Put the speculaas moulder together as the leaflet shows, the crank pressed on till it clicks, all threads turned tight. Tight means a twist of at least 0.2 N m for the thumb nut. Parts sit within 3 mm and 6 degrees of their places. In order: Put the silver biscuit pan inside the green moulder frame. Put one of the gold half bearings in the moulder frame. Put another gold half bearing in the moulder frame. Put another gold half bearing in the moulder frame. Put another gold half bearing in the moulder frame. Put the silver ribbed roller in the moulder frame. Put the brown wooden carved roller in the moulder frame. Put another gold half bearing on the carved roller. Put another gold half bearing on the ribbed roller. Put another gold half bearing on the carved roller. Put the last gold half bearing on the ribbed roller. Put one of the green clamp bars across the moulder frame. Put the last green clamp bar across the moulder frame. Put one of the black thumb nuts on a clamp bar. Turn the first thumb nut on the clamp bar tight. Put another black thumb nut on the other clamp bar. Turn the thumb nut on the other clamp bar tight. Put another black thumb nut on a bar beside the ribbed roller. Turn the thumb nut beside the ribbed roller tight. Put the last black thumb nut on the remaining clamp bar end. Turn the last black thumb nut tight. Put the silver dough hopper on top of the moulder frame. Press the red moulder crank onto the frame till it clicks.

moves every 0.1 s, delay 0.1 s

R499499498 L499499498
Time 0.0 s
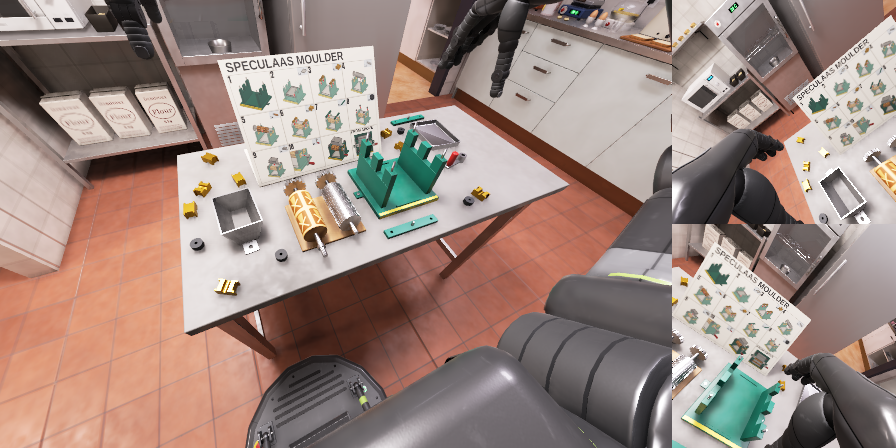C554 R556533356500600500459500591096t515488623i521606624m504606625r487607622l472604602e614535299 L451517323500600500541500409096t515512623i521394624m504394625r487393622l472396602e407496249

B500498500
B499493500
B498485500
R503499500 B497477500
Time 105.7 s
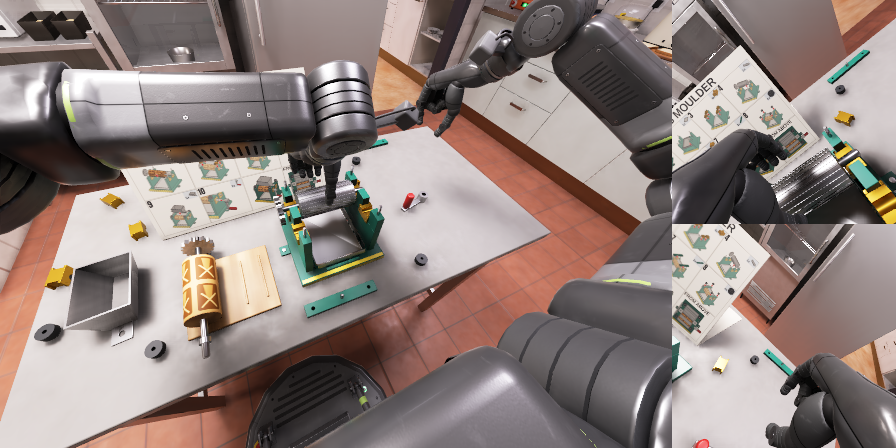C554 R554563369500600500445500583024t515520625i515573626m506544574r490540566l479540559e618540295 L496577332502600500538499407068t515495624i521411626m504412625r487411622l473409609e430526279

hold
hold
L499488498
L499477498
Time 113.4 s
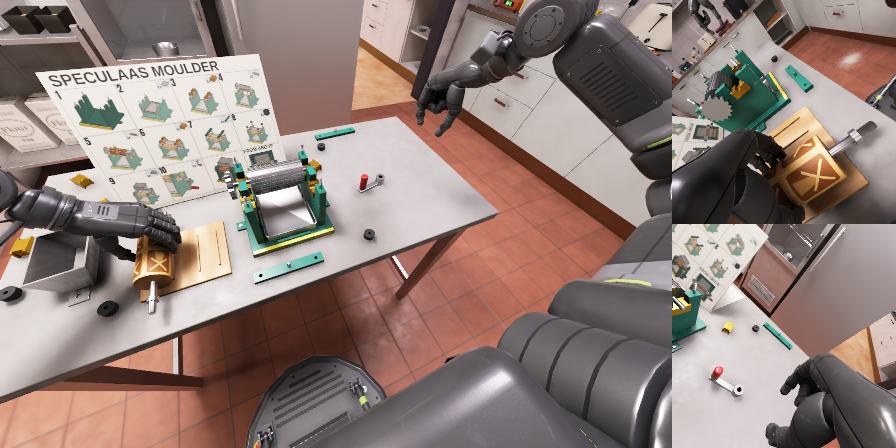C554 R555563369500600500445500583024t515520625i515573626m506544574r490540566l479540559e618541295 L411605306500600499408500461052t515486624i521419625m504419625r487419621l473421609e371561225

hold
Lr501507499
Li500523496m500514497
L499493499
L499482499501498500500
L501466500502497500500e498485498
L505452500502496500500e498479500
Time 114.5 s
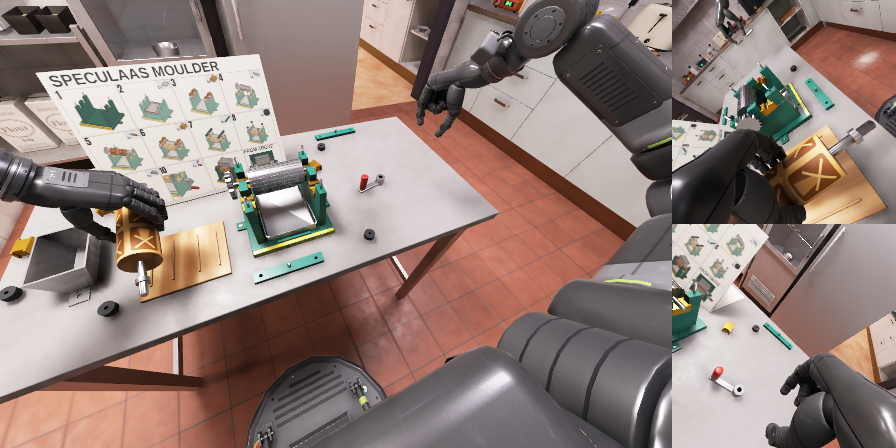C554 R555563369500600500445500584024t515520625i515573626m506544574r490540566l479540559e618541295 L415585308500600504412502452051t516486625i521420625m504420625r488420621l473424609e370553225

L531470511513476496500
L536474512513475495500
L539477513513475495500
L541478515514474494500t500459487r500505500l500502500
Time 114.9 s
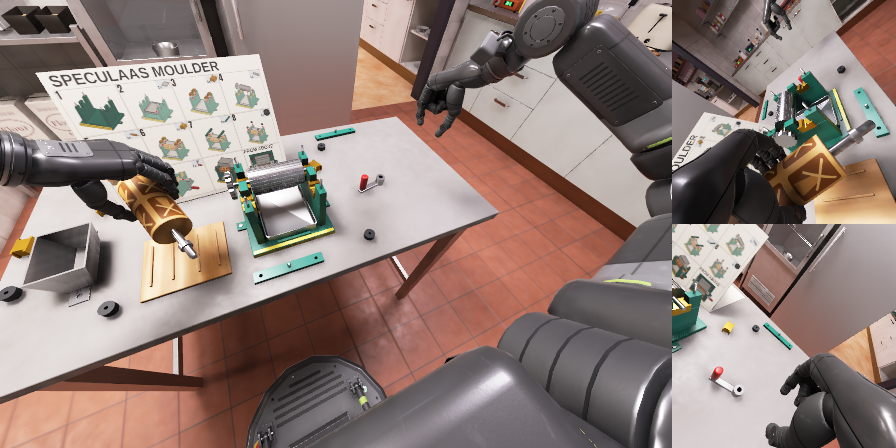C554 R555563369500600500445500583024t515520625i515573626m506544574r490540566l479540559e619541295 L427573313500598520432515428051t517486625i521420625m504420625r488420621l473424609e370549224

L542478515514475494500e510487528
L542478515513475495500e515490540
L542477515513475495500e523491550
L541478515514474495500e532491557
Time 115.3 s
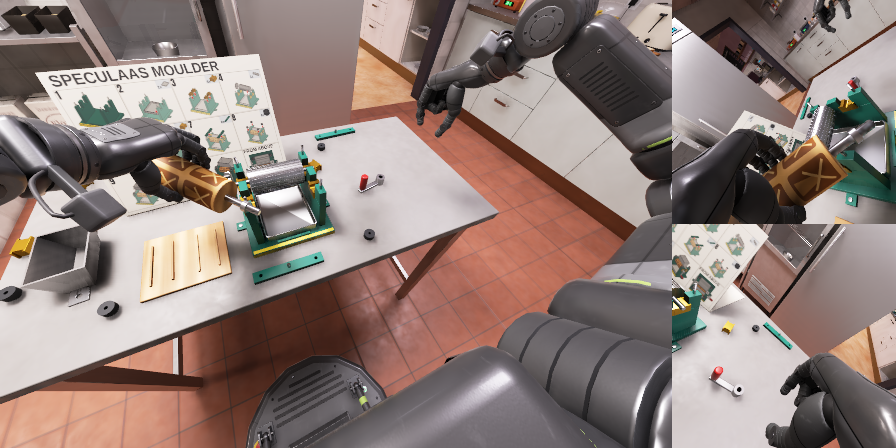C554 R555563369500600500445500583024t515520625i515573626m506544574r490540566l479540559e618541295 L443565321496593537462533414051t516487625i521420625m504420625r488420622l473425609e374545235

L540479515514474495500e541489560
L539483514514474495500e549490560
L536489513514474495500e556492556
L532496511514474495500t500459487m501512497r500506499l501500500e558496549
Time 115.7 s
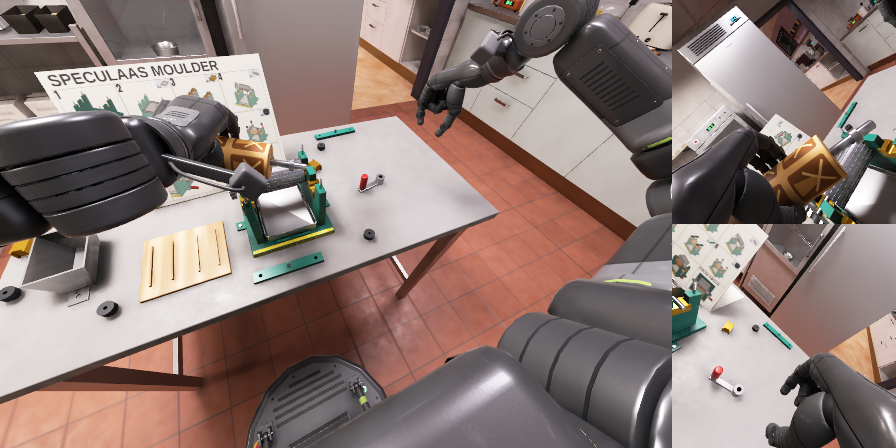C554 R555563369500600500445500584024t515520625i515573626m506544574r490540566l479540559e618541295 L459557328487585551496551414051t516487625i521421625m504421625r488421622l473425609e389541258

L527508509511478496500e553504539
L522522508508485497500e542513528
L516535505505491497500e528521518
L509540502504495498500e517525510
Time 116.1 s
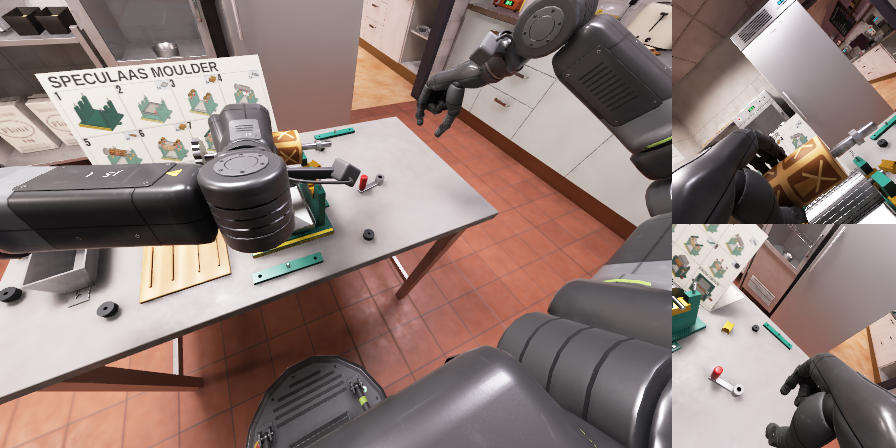C554 R554563369500600500445500584024t515520625i515573626m506544574r490540566l479540559e618541295 L470561333476578558523563426051t515487624i521421625m504421625r487421621l473424609e409543274

L503537500503497499500e510523505
L501531498502498499500e506519503
L500520498e504512502
L500508498
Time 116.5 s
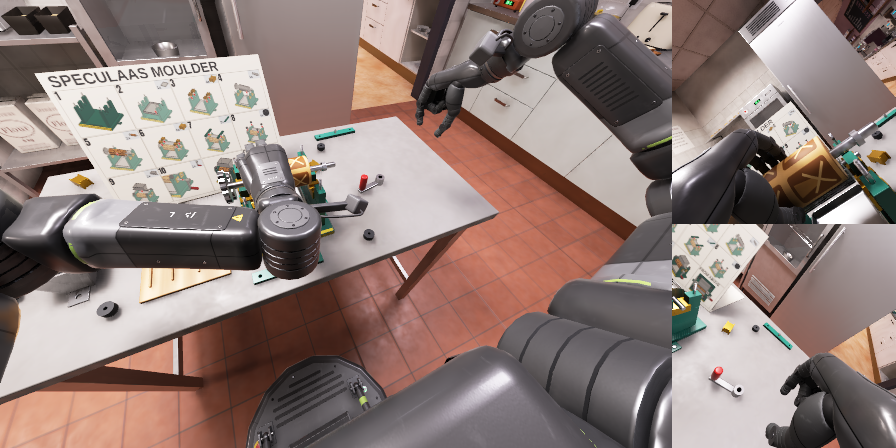C554 R554563369500600500445500583024t515520625i515573626m506544574r490540566l479540559e618541295 L473576334474575560528566430051t515488624i521421625m504421625r487421621l474424609e414552277

Li499520496l499501500
hold
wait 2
L500499499
L500501499
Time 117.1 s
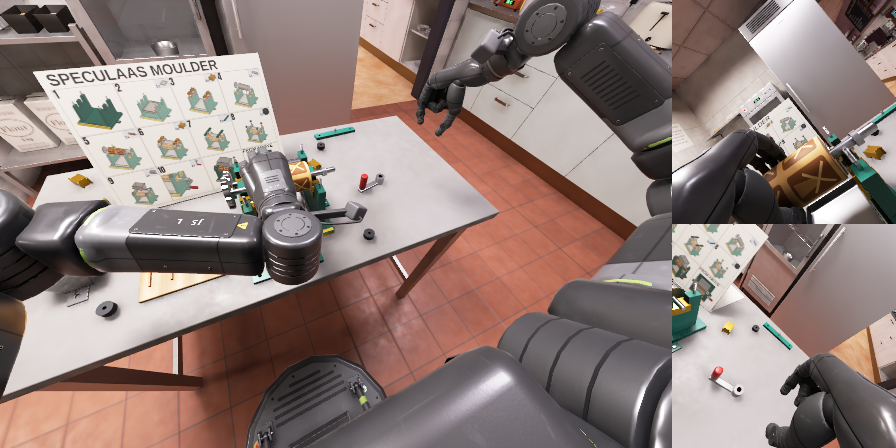C554 R554562369500600500445500584024t515520625i515573626m506544574r490540566l479540559e618540295 L473578334475576560529566430051t515488624i521421625m504421625r487421621l473424609e414553277

L500503498
L500503498
L500503498
L500503498
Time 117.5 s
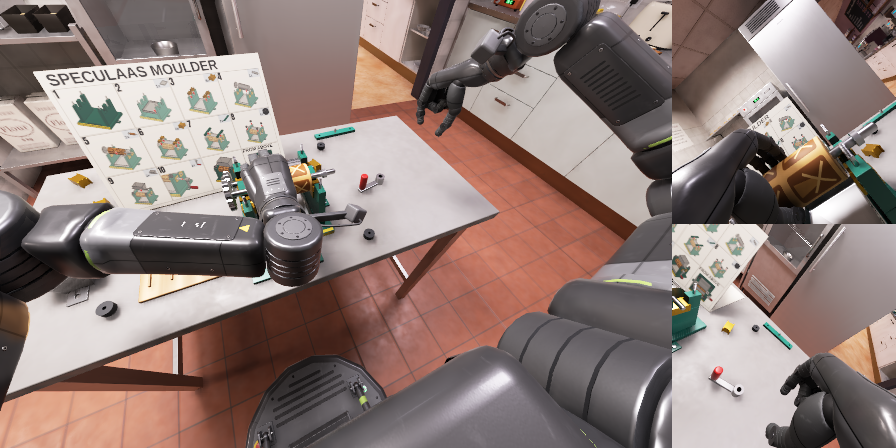C554 R554562369500600500445500584024t515520625i515573626m506544574r490540566l479540559e618540295 L473580334474576560529566430051t515488624i521421625m504421625r487421621l473424609e414554277

L500503498
L500503498
L499503498
L499503498
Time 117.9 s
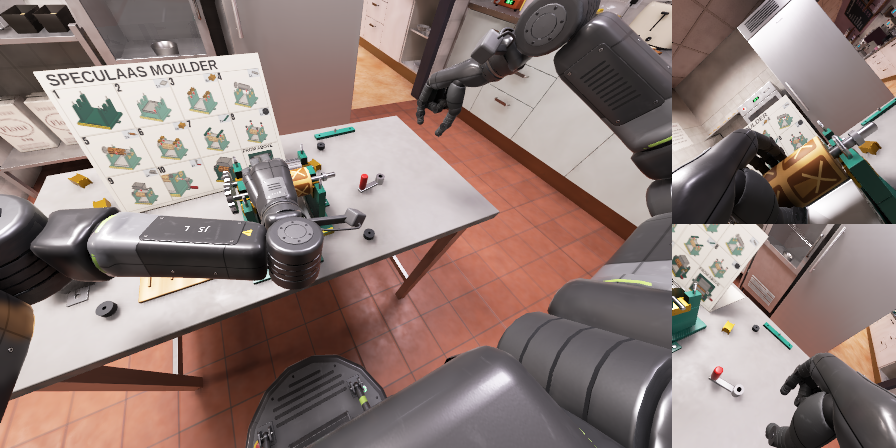C554 R554562369500600500445500584024t515520625i515573626m506544574r490540566l479540559e618540295 L473583334475576560529565430051t515487624i521421625m504421625r487421621l473424609e414556277

L499503498
L500503498
L500503498
L500503498
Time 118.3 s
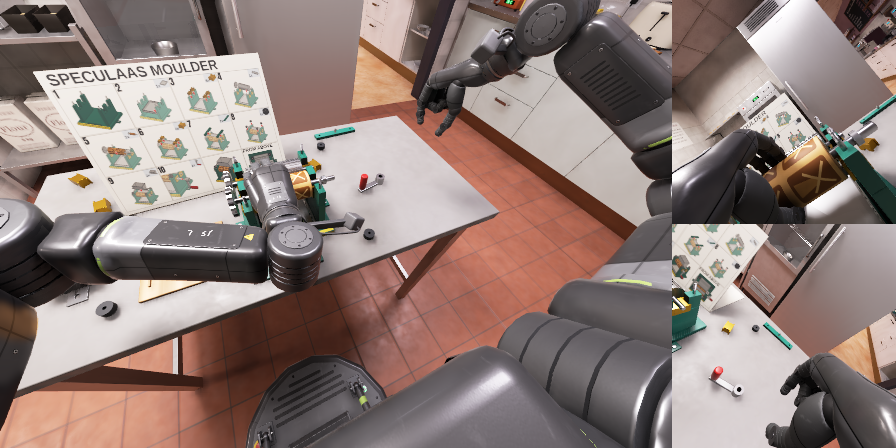C554 R554562369500600500445500584024t515520625i515573626m506544574r490540566l479540559e618540295 L473585334474576560529566430051t515487624i521421625m504421625r487421621l473424609e414557277

L500503499
L500503499
hold
hold
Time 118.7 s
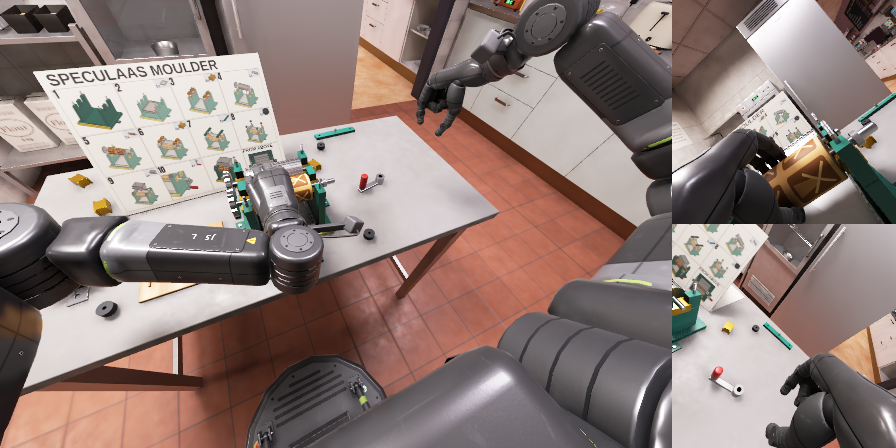C554 R554562369500600500445500584024t515520625i515573626m506544574r490540566l479540559e618540295 L473587334474575561529566430051t515487624i521421625m504421625r487421621l473424609e414558277

hold
L500497498
hold
hold
hold
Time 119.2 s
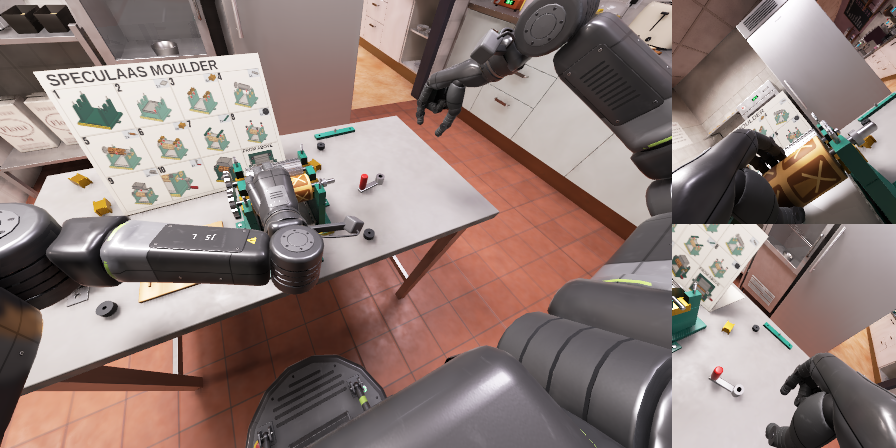C554 R554562369500600500445500584024t515520625i515573626m506544574r490540566l479540559e618540295 L473587334474576560529565430051t515487624i521421625m504421625r487421621l473424609e414558277

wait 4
L500499498t500470494i500515498m500508499r501504500
Lt500491500i500504500m500502500r500501500
Lt500501500i500499500m500499500r500499500l500499500
L499499499t500501500i500499500r500499500l500498500
Lt500501500i500498500m500498500r500498500l500497500
Lt500502500i500498500m500498500r500497500l500497500
Lt500506499i500494500m500494500r500494500l500492500
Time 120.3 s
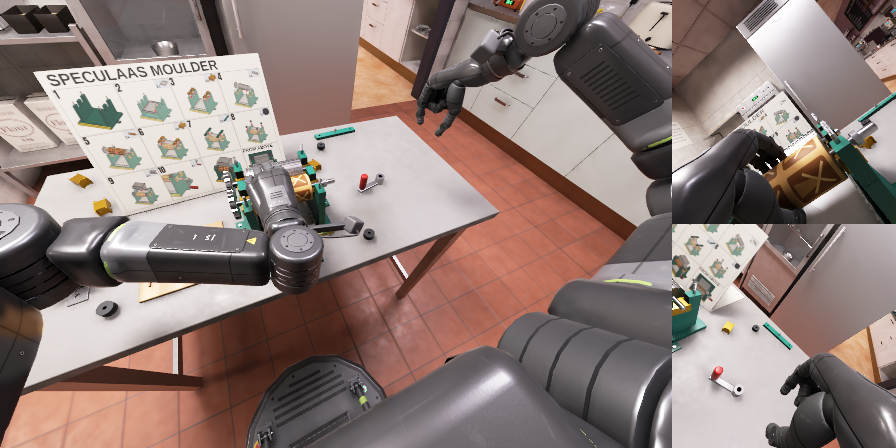C554 R554562369500600500445500584024t515520625i515573626m506544574r490540566l479540559e618541295 L473587334475575560529566430056t515490625i521419626m504419626r487419622l473422609e414559277

Lt500507500i500492500m500492500r500492500l500489500
Lt500504500i500495500m500495500r500495500
Lt500501500i500499500m500499500
L500498497t500498500l500499500
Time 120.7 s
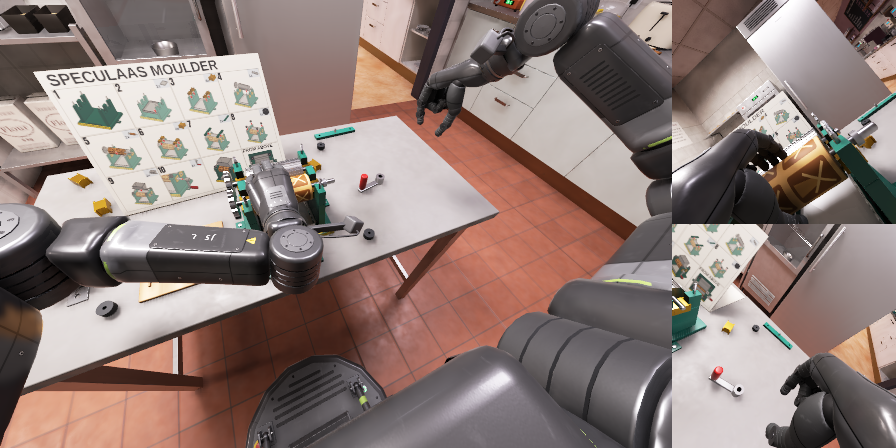C554 R554562369500600500445500584024t515520625i515573626m506544574r490540566l479540559e618540295 L473587334475576560529566430070t515497624i521411626m504411626r487411622l473410609e414559277

L502493493
L504488489
L505483485
L506481484e507487504
